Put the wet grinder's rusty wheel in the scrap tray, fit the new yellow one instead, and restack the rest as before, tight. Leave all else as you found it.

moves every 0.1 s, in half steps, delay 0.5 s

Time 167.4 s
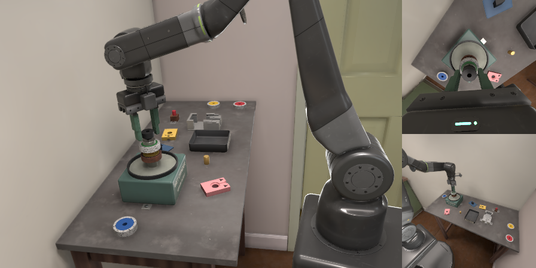C525 R460594447501600500585500553042e537498413

R502498500500612500500
R502498500500612500500
R502498500500612500500
R502498500500610500500
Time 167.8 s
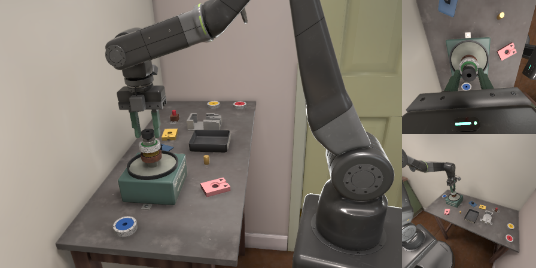C525 R460594447500600499597500474042e537498413

R502498500500576500500
hold
hold
R502500498500500500500
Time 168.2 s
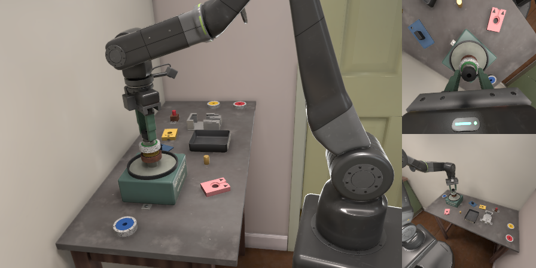C525 R460594447500600500546500411042e537498413

hold
hold
R502498500500500502480
hold
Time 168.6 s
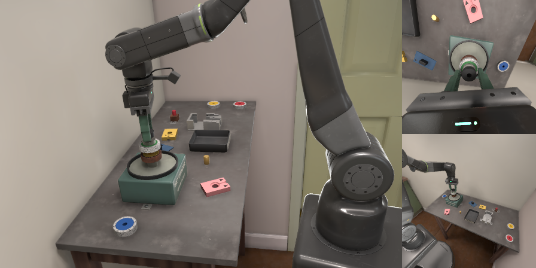C525 R460594447500600499504499400042e537498413

R504498500500500500500
hold
hold
hold
R502498500500496500490
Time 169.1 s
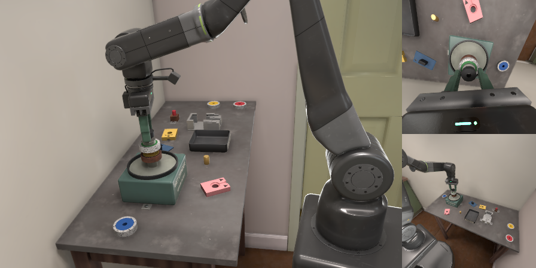C525 R459594447499600499504499400042e537498413

R502498500500462500490
R502498500500420500490
R502498500500396502500
R502498500500388502500
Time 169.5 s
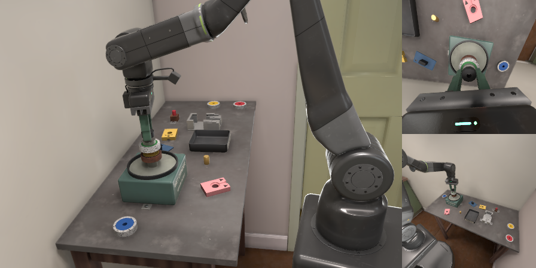C525 R460594447500600499504499400032e538498413

R502498500500388500500
R502498500500388502500
R502498500500388502500
R502498500500388502500
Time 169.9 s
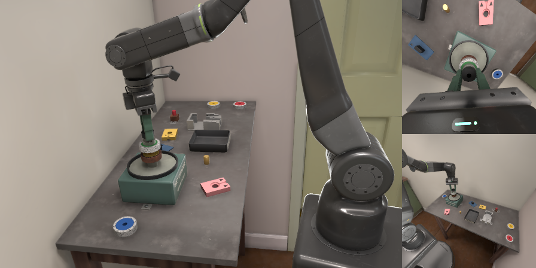C525 R460594447500600499541499409032e537498413

R502498500500388502500
R502498500500388502500
R502498500500388502500
R502498500498386502500
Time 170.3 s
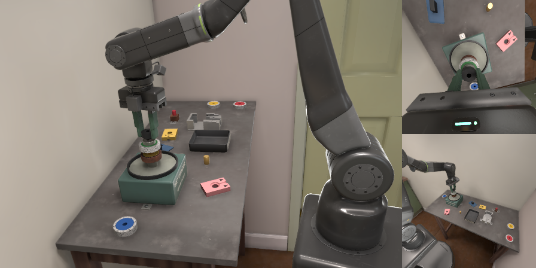C525 R460594447500600499595500468032e537498413

R502498500498386502500
R502498500498388502500
R502498500498388500500
R502498500498388500500
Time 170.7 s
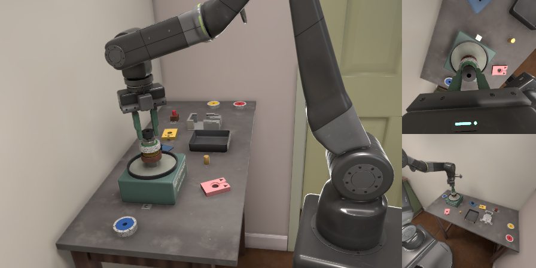C525 R460594447500600500588500547032e537498413

R502498500498388500500
R502498500498388500500
R502498500498388500500
R502498500498388500500
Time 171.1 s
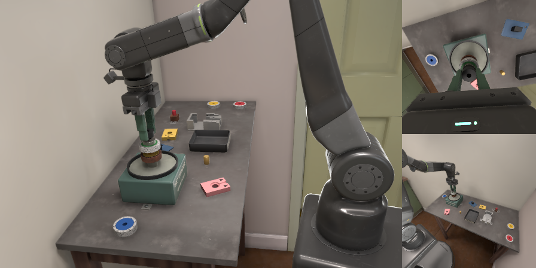C525 R460594447501600500535500594032e537498413

R502498500498386500500
R502498500498386500500
R502498500500388500500
R502498500500388500500
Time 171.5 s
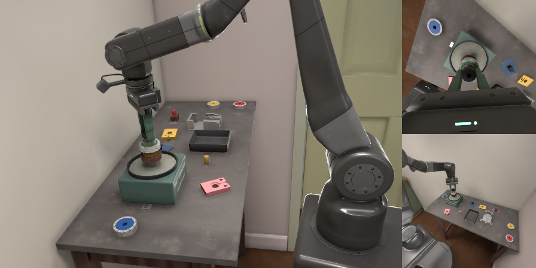C525 R460594447500600500446500584032e537498413

R502498500500388500500
R502498500500388500500
R502498500500388500500
R502498500500390500500
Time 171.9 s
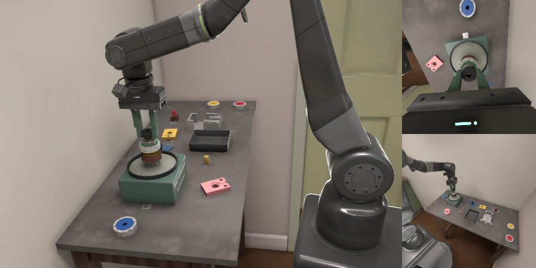C525 R460594447500600500402500517032e538498413

R502498500500424500500
R502498500500468500500
hold
hold
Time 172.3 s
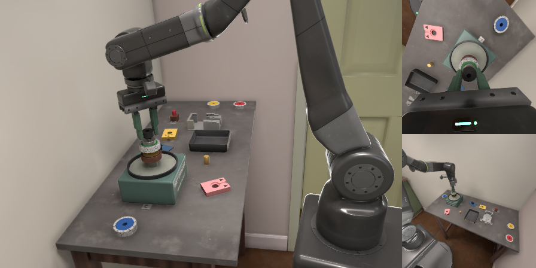C525 R460593447500600500420500440032e538498413

R502498500500500500510
hold
hold
hold
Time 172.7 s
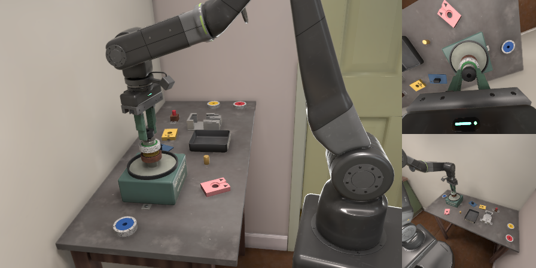C525 R460593447500600500454500411032e538498413

R502498500500504500500
R502498500500536500500
R502500498500580500500
R502500498500606500500
R502498500500612500500
R502498500500612500500
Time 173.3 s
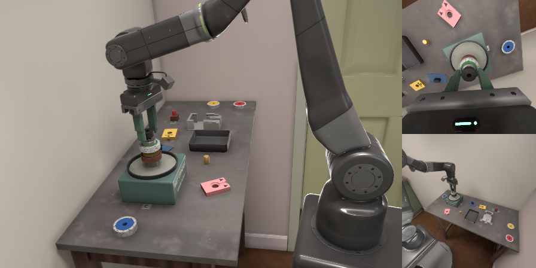C525 R460593447500600500454500411042e538498413

R504498500500612500500
R504500500500612500500
R502498500500612500500
R502498500500612500500
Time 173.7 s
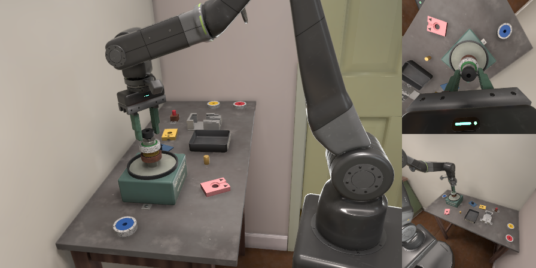C525 R460593447500600500418500443042e538498413

R502498498500612500500
R502500498500612500500
R502498500500612500500
R502498500500612500500
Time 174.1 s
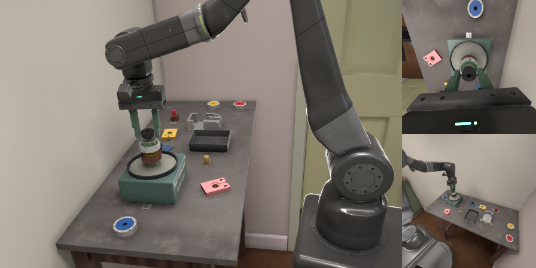C525 R460593447500600500402500522042e538498413

R504498500500612500500
R504500500500612500500
R502498500498612500500
R502498500498614500500
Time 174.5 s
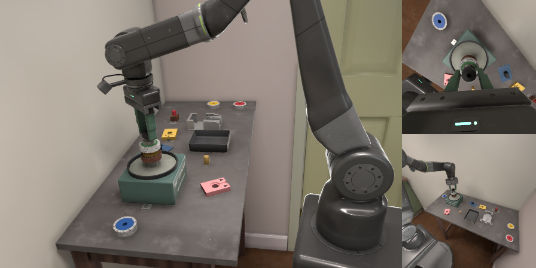C525 R460593447500600500449500586042e538498413

R502498500500614500500
R502500498500612500500
R502500498500612500500
R502498500500612500500
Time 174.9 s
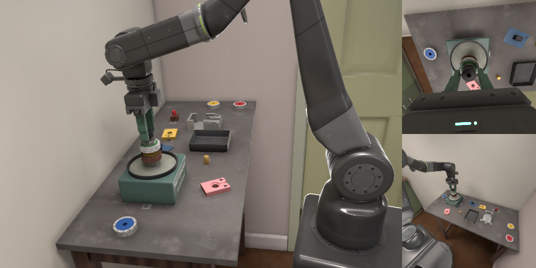C525 R460593447500600500519500598042e538498413

R502498500500612500500
R502498500500612500500
R502498500500612500500
R502498500500612500500
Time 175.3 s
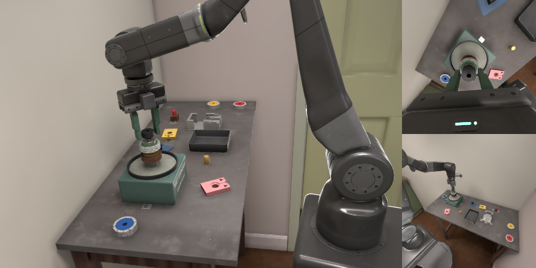C525 R460593447500600499590500544042e538498413

R502498500500612500500
R502498500500612500500
R502498500500610500500
R502498498500576500500
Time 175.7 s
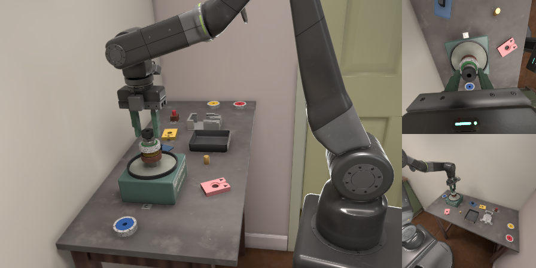C525 R460593447500600499593500464042e538498413

R504500498500532500500
hold
R502498500
R502498500500498500480
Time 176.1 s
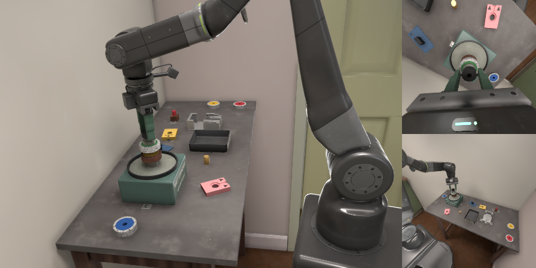C525 R460593447500600499537500407042e538498413

R502498500
R502498500500500500500
hold
hold
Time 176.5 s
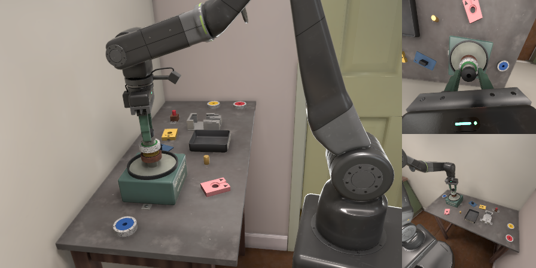C525 R460593447500600499504500400042e538498413

hold
R502500500500498500490
R502498500500468500500
R502498500500430500500
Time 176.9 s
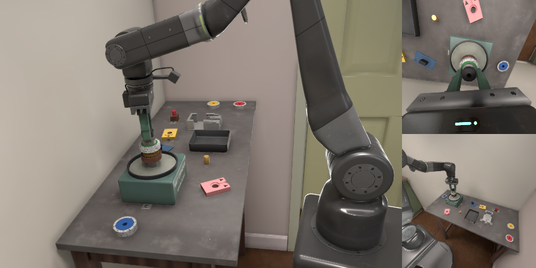C525 R460593447500600499504499400034e538498413

R502498500500408502500
R502498500500402502500
R502498500500402500500
R502498500500402502500
R502498500500402502500
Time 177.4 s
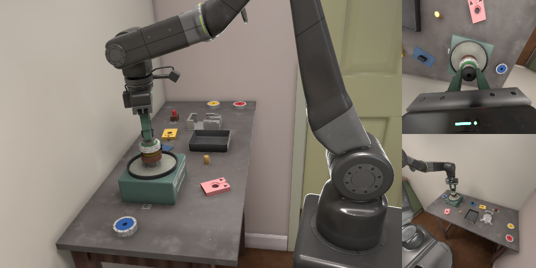C525 R460593447500600499520499402032e538498413

R502498500500402502500
R502498500500402502500
R502498500500402502500
R502498500500402502500
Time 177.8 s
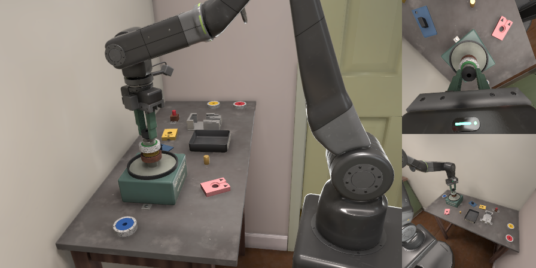C525 R460593447500600499579500439032e538498413

R502498500500402502500
R502498500500402502500
R502498500498404502500
R502496500500434500500
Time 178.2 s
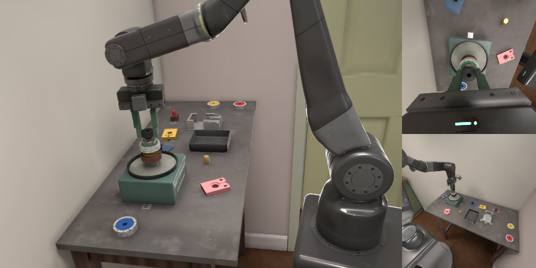C525 R460593447500600499600500506032e538498413

R502492500500472500500
hold
hold
hold
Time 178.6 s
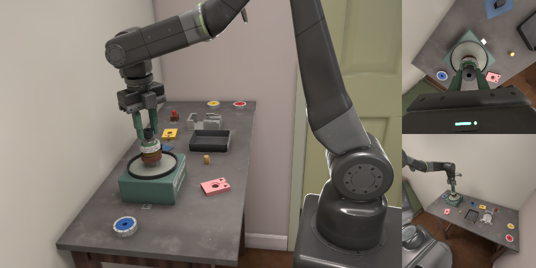C525 R460593447500600500571501570032e538498413

R504482500500502500500
R506468506500506500500
R515472525500514500500
R526492549500522500500
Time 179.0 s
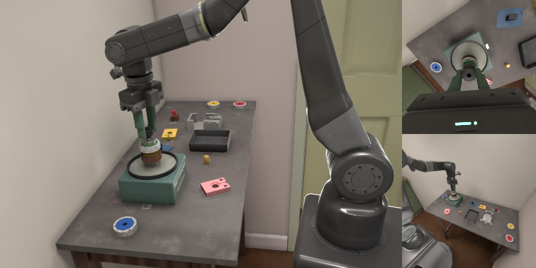C525 R460592447500600499555501583032e538498413

R535522568500530500500
R540546576502536500500
R540562576502538500500
R538570572502538500500
R535578564500538500500
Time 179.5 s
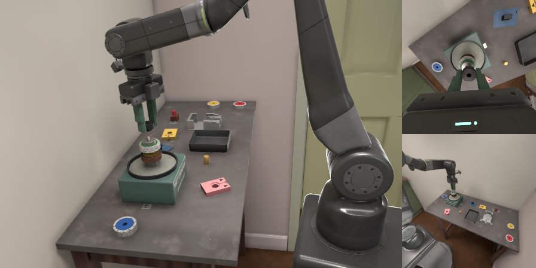C525 R461588449500600499559501581032e540497413

R531582559500538500500
R529588551502538500500
R524592541502538500500
R517590527500532500500
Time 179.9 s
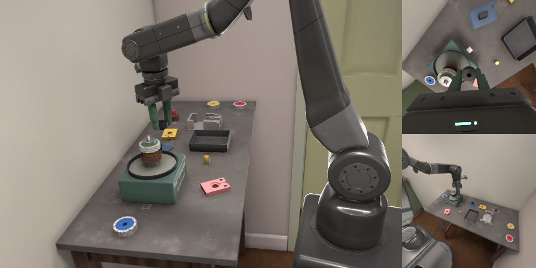C525 R468596464500600499577501564032e539498419

R511582515500524500500
R504560506502514500500
R502536500502504500514
R502516498
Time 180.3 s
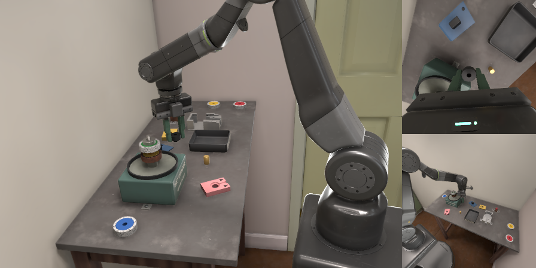C525 R475614477500600499592500540032e533503428

hold
hold
hold
hold
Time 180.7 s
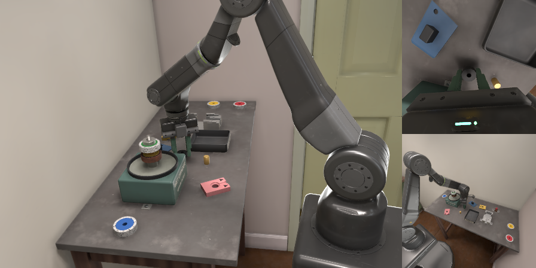C525 R477630481500600499597500523032e525509435

hold
hold
hold
R502480500
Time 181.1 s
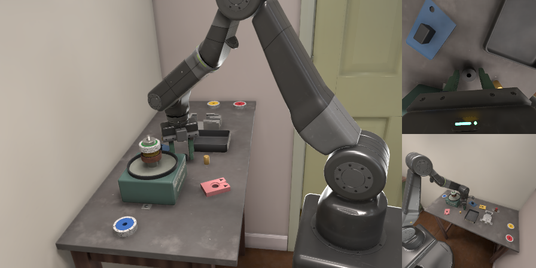C525 R477634482500600500598500522046e524510435

R502460498500496502500
R500440496504484506500
R496430494508472508500
R491424488510466507500
R489426481510464507500
R487430475510464509500
R484432469508466510500
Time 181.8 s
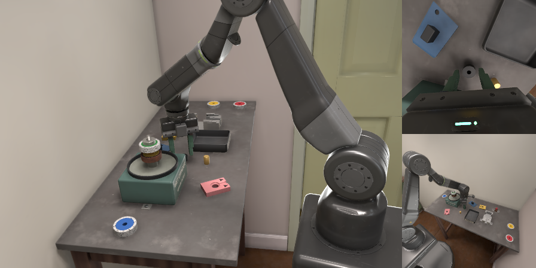C525 R477628481499600500597501525046e526508434

R482436461508466508500
R480440457510464507500
R478446451510464509500
R475450447508466510500
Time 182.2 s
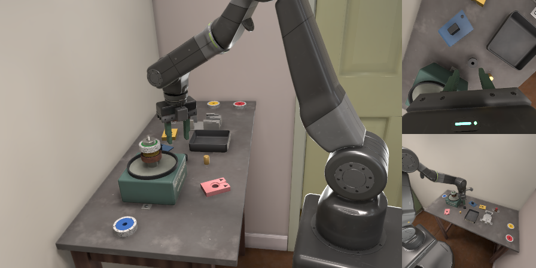C525 R475615479493600506589503545046e535501427

R473458443508466508500
R471464439508466508500
R469474435508466510500
R471486433508466510500
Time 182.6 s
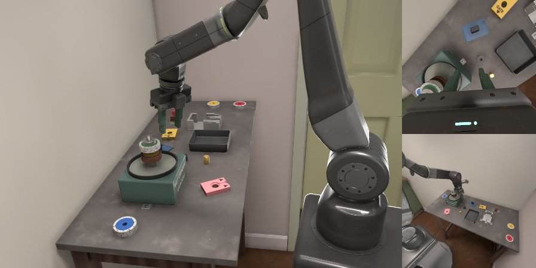C525 R471600471484598511572504569046e544496419

R475506441508470508500
R480524455506478506500
R489532475502488504500
R498528492
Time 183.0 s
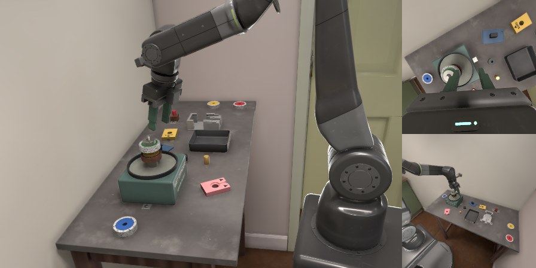C525 R464591458475596512552503585046e551494413

R502516500
hold
hold
hold
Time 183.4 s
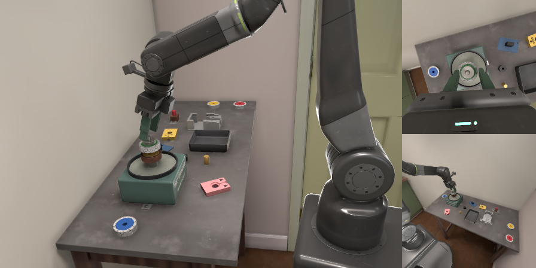C525 R459594447468594512535500594046e552493409

R502498500500500500476
hold
hold
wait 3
R500490500500500500490
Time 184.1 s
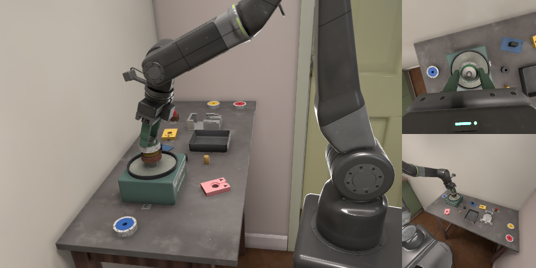C525 R459597447468594511534500594046e550493409

R500474500
R500458500
R500448498
R491452488
R477466471
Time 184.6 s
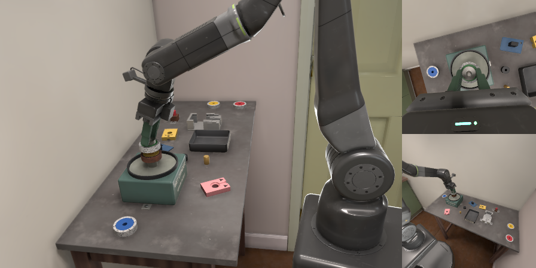C525 R459597447468594511534500594032e550493409

R456492452500502500500
R441518437
R434540429
R434550431500502502500
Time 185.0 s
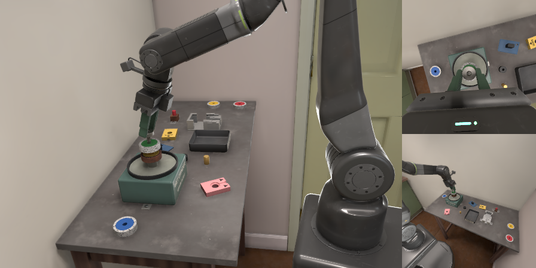C525 R459591447468594511534500594032e554493408

R439558435
R443564437
R447572441500502500500
R451578446
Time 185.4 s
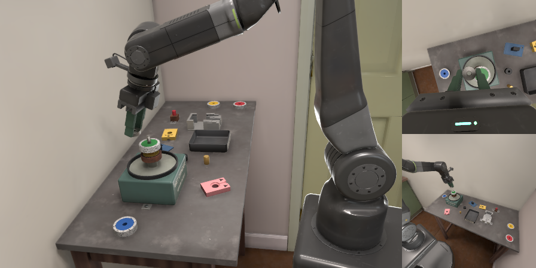C525 R450587438468594512535500594032e549494407

R458582452
R464588460500502502500
R474588469
R483584481
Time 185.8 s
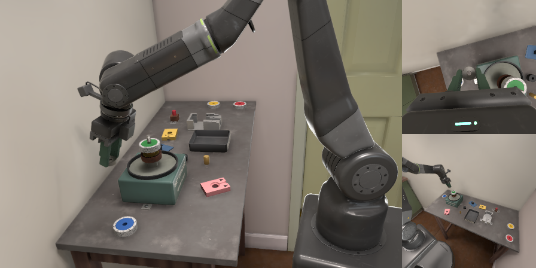C525 R437599424468594512536500593032e534499402

R494566490
R500546498
R502522500498500502514
hold
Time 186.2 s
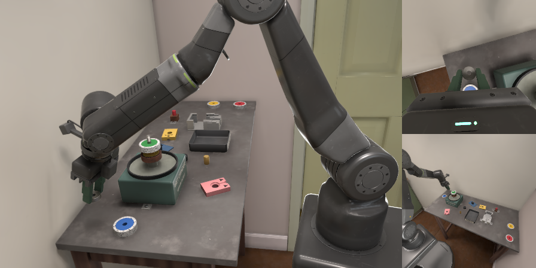C525 R427618413469594513537499593032e519508397

R504500502500500500500
hold
hold
hold
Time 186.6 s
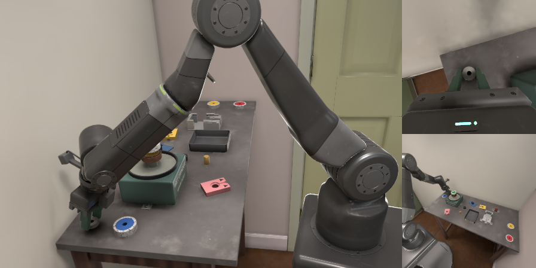C525 R424632410468594513538500593032e510515395

hold
hold
hold
hold
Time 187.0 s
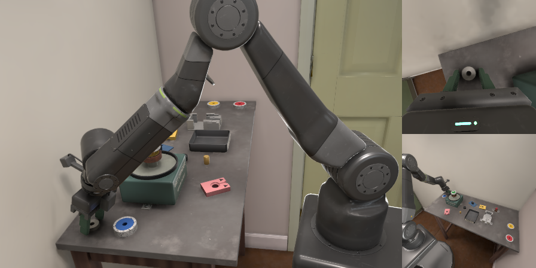C525 R424634410468594513538500593046e509515395

R502498502
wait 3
R502480502
R504458504
R510430509500500498500
R519412517
R529404529498498498500
R540408538498498498523
R547414550500498498500
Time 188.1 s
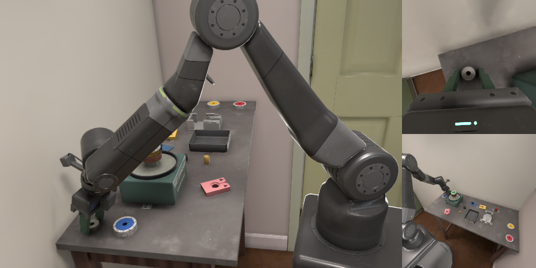C525 R424632411468594513538500593046e510515395

R553422555500498498500
R559430561500498496500
R563438565
R568448569500498498500
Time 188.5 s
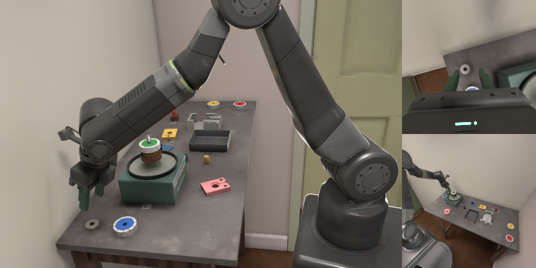C525 R427616414469594512537500593046e520507398

R572460572500498498500
R570480573
R563502567500500496500
R546528548
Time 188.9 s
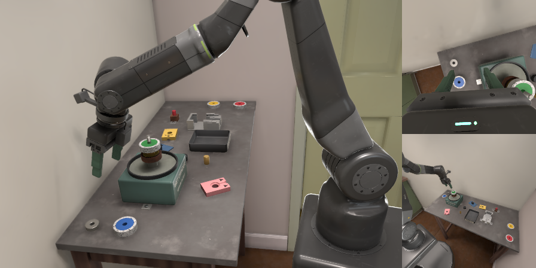C525 R438599425470595511536500593069e535499403

R527546527500500498500
R510546509
R504532502
R502516498
